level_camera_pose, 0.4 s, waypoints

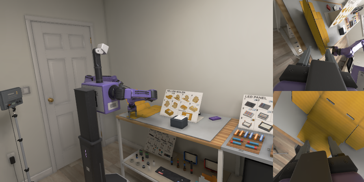R -83 628 1760, -1 95 31, 100 0 4, 64. L -170 392 2067, 65 66 -39, 9 -57 -82, 51. Base. Camera 655, -1 20 98, 100 6 0
R479657690499595531600500504064 L457598767565566461509443418051 B500500500

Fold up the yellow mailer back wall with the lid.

R479659690499595531600500504064 L469596770564568464550428451060
